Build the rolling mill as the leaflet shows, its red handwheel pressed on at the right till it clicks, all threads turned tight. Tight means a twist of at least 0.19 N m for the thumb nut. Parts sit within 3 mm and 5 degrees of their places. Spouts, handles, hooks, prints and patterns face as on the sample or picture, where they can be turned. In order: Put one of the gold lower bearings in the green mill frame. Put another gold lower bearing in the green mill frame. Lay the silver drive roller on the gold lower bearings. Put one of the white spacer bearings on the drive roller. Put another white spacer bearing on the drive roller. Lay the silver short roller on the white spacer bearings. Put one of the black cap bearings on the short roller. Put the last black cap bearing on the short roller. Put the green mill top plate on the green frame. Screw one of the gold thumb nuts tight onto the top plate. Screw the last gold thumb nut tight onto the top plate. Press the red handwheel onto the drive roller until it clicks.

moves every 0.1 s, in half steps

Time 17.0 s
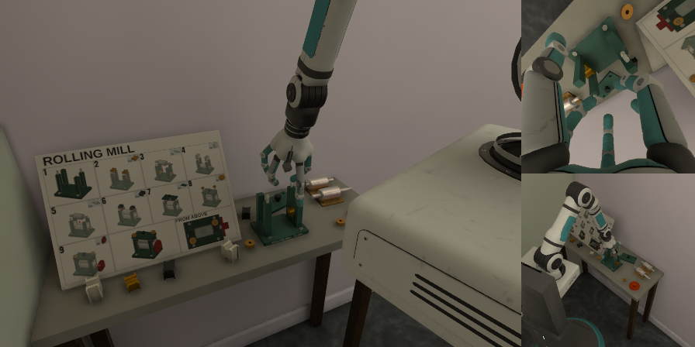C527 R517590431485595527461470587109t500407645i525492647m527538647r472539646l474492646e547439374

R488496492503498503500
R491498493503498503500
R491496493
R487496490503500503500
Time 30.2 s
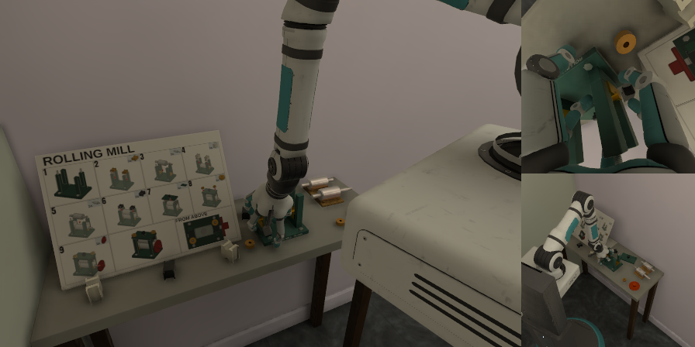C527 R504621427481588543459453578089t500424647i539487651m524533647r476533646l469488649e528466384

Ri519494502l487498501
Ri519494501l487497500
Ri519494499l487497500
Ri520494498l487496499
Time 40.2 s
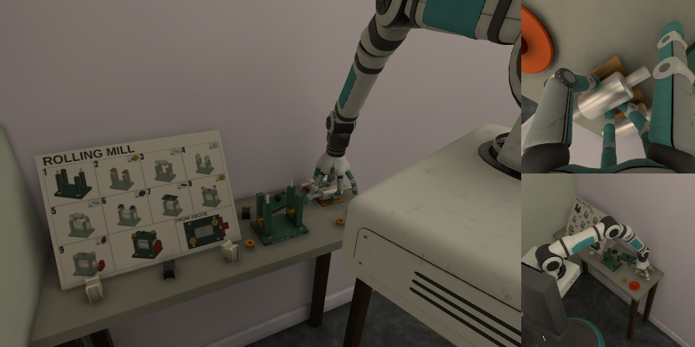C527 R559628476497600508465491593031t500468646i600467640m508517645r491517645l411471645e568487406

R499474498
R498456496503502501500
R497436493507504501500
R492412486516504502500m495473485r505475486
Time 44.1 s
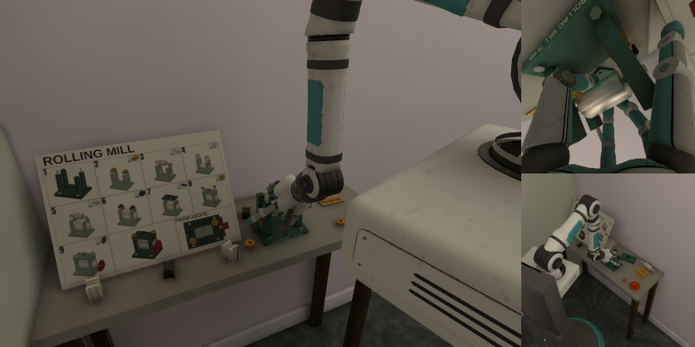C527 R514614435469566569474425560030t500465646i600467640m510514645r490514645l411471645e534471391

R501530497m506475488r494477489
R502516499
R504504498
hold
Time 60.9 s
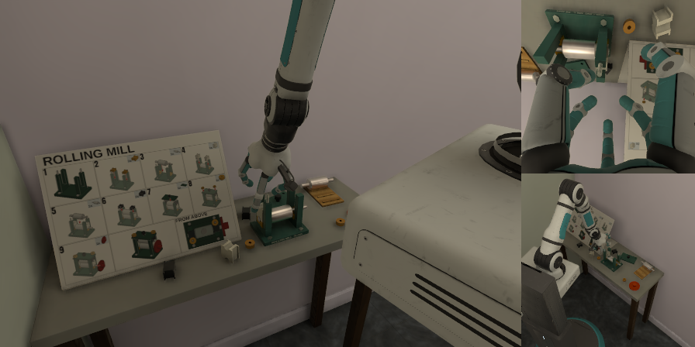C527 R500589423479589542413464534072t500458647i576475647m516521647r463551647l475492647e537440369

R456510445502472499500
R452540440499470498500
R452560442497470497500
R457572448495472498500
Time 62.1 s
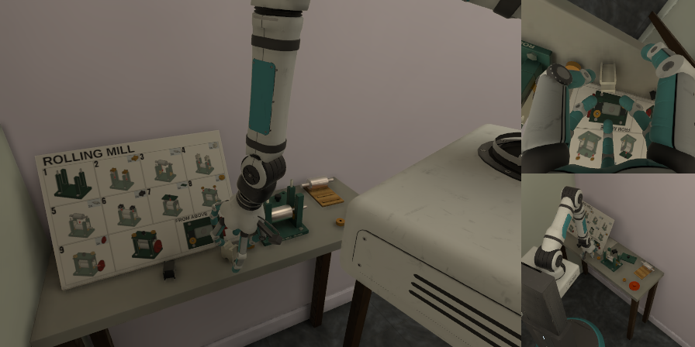C527 R483619403469591526406467502072t500458647i576475647m516521647r463551647l475492647e518462372

R502508499
R503520501498500501500
R503528501
R503532501
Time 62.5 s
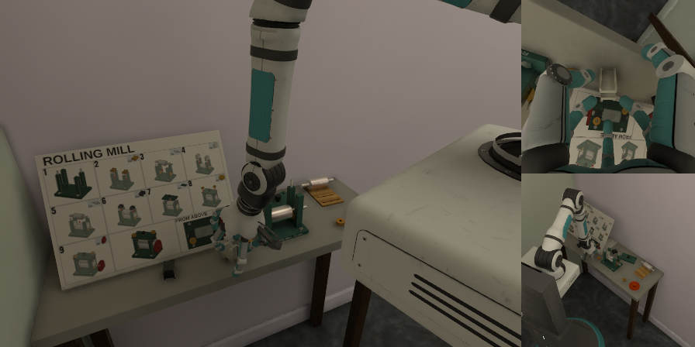C527 R483624403469591525406467502072t500458647i576475647m516521647r463551647l475492647e517465374

R504528498
R504522498
R502512499
hold
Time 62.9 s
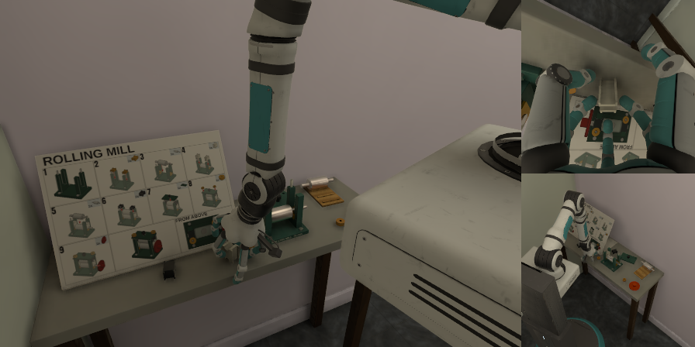C527 R483628403469591526406467502072t500458647i576475647m516521647r463551647l475492647e515470375

hold
hold
Rm495494500l508503500
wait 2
Rm498497499l503501499
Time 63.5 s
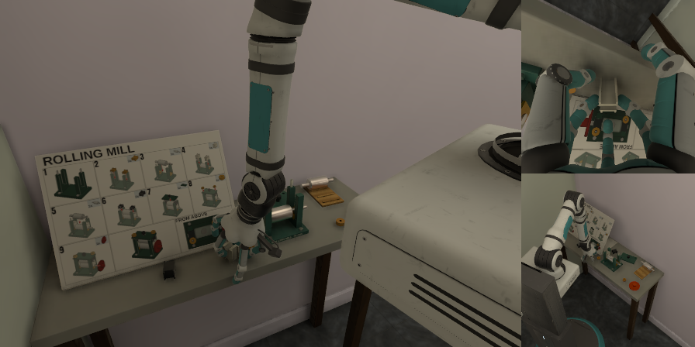C527 R483628403469591526406467502068t500458647i576475647m512517648r463551647l481494648e515470375

Rm497496498l504502498
Rm495494497l505502497
Rm494493496l506503496
Rm492492495l507504495
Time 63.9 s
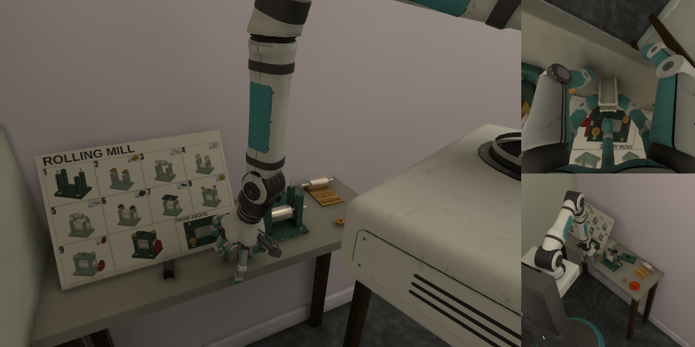C527 R483628403469591526406467502067t500458647i576475647m512515647r463551647l481493647e515470375

Rl508505495
Rm491493494l509506495
hold
hold
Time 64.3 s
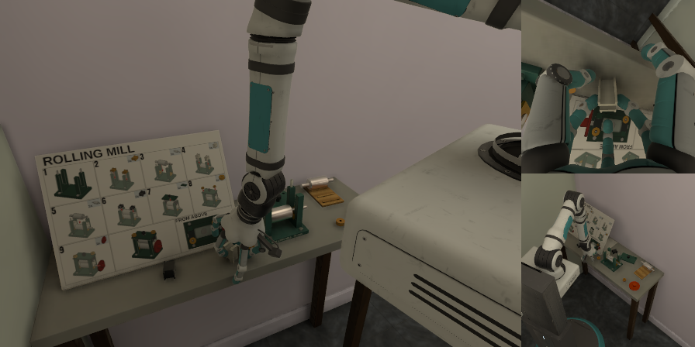C527 R483628403469591526406467502067t500458647i576475647m512514647r463551647l481493646e515470375

R503486501
R506474500
R516462496501502502500
R529452492502504506500
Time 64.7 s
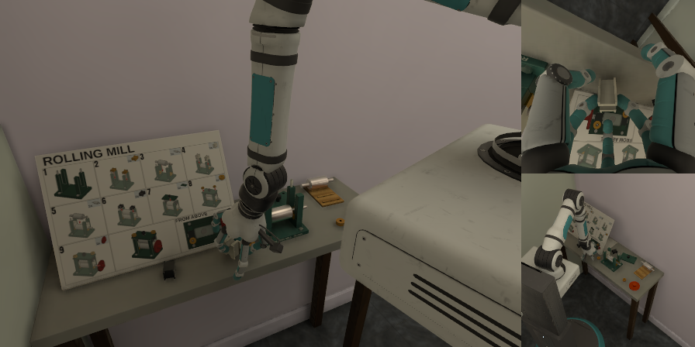C527 R484623402468591526406467503067t500458647i576475647m511514646r463551647l481493646e517466374

R551444492506508510500
R569440493511512517500
R580440500514516518500
R583440507514518518500
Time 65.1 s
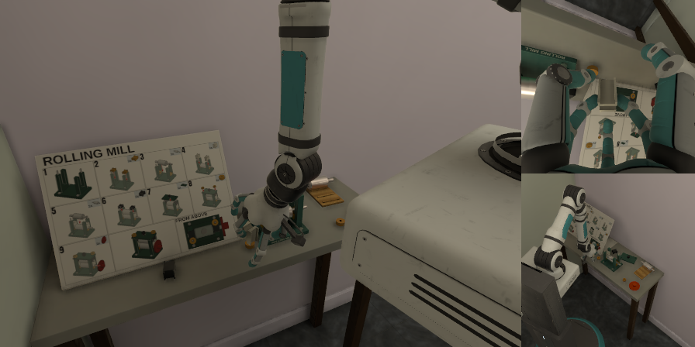C527 R497610402462585536410456508067t500458647i576475647m511514646r463551647l481493646e526455375

R581440519514522518500
R578442531512524514500
R572444544504522505500
R566446555496522495500
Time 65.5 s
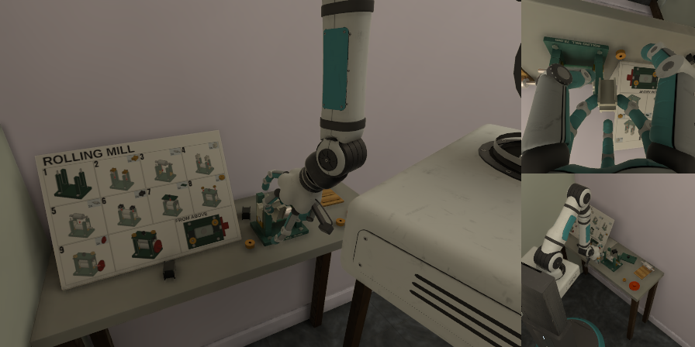C527 R514598408461579548417447518067t500458647i576475647m511514646r463551647l481493646e539447378

R558452567489522489500
R547458578486520486500
R535470590483516485500
R526484589481514486500
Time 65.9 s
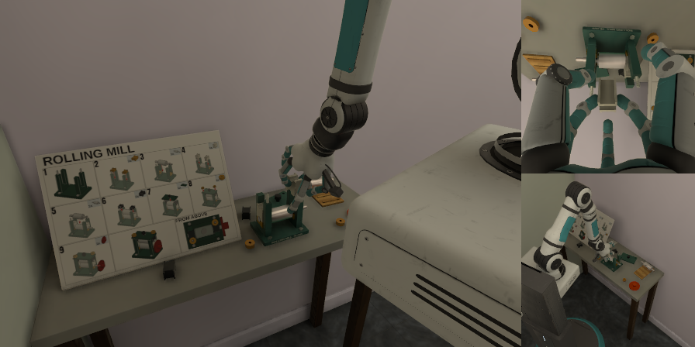C527 R525589425475586544417458535067t500458647i576475647m511514646r463551647l481493646e551437374

R515506574485510489500
R508524551488506492500
R504528526493504494500
R503524507
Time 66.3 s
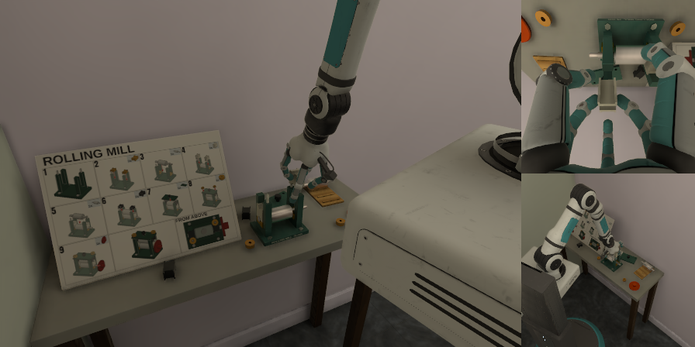C527 R527593437483592537416467544067t500458647i576475647m511514646r463551647l481493647e552441379

hold
R501502497
hold
hold
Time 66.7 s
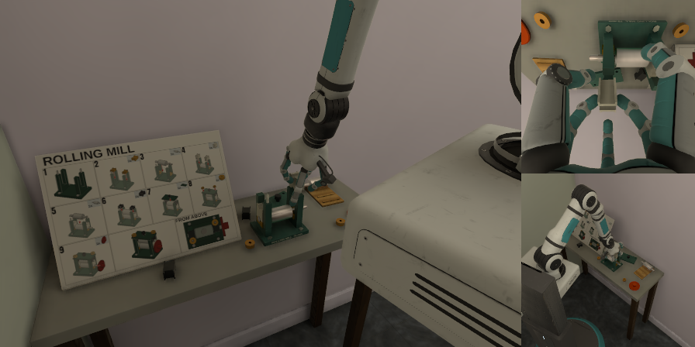C527 R527595437484591537416467544067t500458647i576475647m511514646r463551647l481493647e551443380

R500506500501500502500
R497514499502502504500
R499522498
R500526500
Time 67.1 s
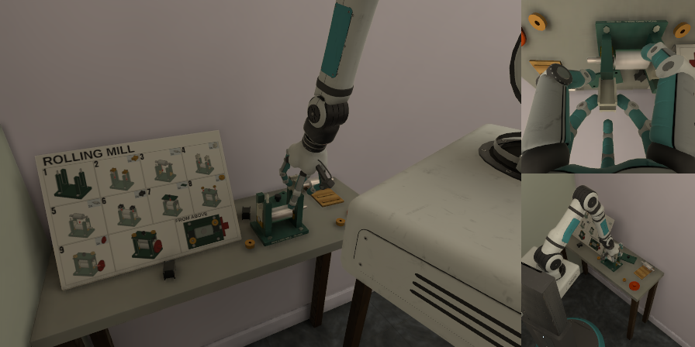C527 R526598437482591538417466544067t500458647i576475647m511514646r463551647l481493647e550445382

R502538499
R502548499
R502552499
R502546499
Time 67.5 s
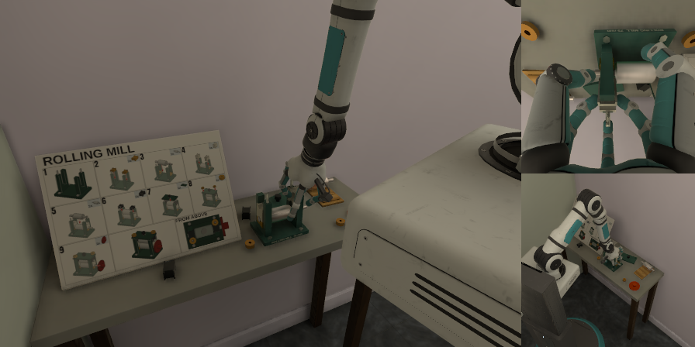C527 R526608437483591538417466544067t500458647i576475647m511514646r463551647l481493646e548453388

R501532497
R501518497
hold
R502500499
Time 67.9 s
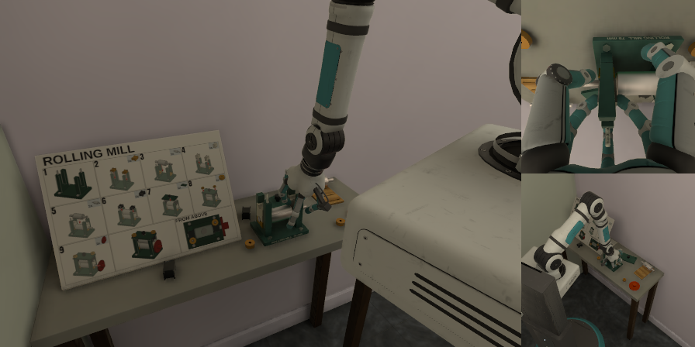C527 R526613437482591538417466544067t500458647i576475647m511515646r463551647l481493647e547458390

Rm499500501l502502500
Rl504504500
Rt500504500i502499501m505507500r507490500l492499500
Ri515495495l492498499
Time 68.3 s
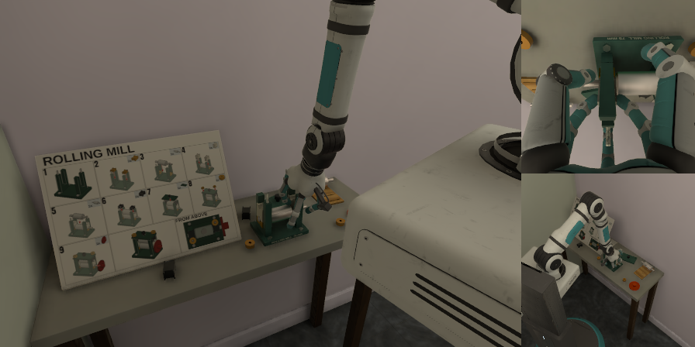C527 R527613437482591538417466544067t500458647i576475647m511515647r463551647l480493648e547458390

Ri518494493m505507499l482494505
Rt500501500i518494492m505507499l482493505
Ri517494490m505506500l481494504
Ri514495491m503504501l481494502
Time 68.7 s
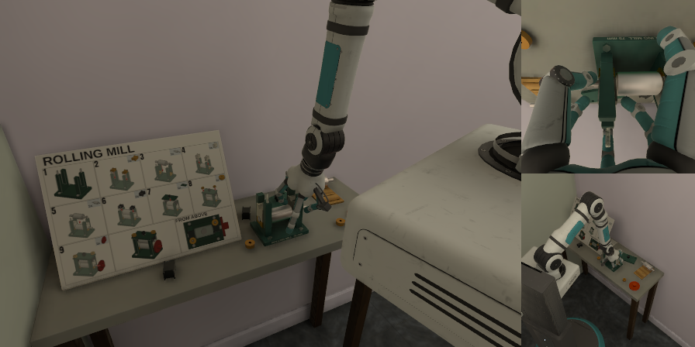C527 R526614437482591538417466544064t500461647i597468639m518524646r470541647l460487652e547458390

Ri512496493m501502501l480494501
Ri508498495l480494500
Ri506498496l480494498
Rl480494497
